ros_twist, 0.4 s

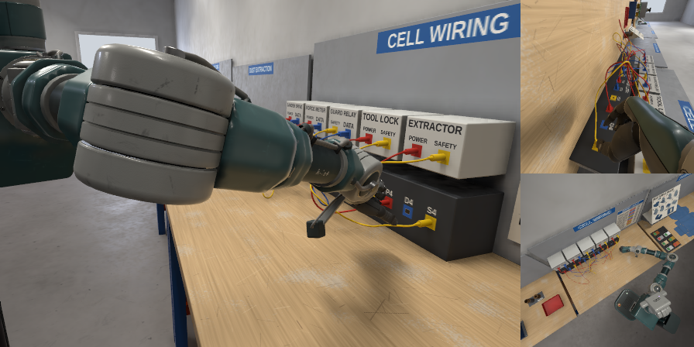R 553 -424 94, 74 -32 -59, 40 91 1, 15, tips 15 26 124, 15 68 125, 6 44 74, -10 40 66, -22 39 60. Base. Camera -30 -745 339, 62 74 -25, 77 -64 1

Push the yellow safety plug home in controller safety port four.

twist: {linear: {x: 0.160, y: -0.054, z: -0.037}, angular: {x: 0.05, y: 0.07, z: 0.13}}
gripper: {position: 0.015}
thumb: {thumb_x: 0.000, thumb_y: 0.000, thumb_z: 0.000}
index: {index_x: 0.000, index_y: 0.000, index_z: 0.000}
middle: {middle_x: 0.000, middle_y: 0.000, middle_z: 0.000}
ring: {ring_x: 0.000, ring_y: 0.000, ring_z: 0.000}
little: {little_x: 0.000, little_y: 0.000, little_z: 0.000}
cmd_vel: {linear: {x: 0.000, y: 0.000}, angular: {z: 0.000}}
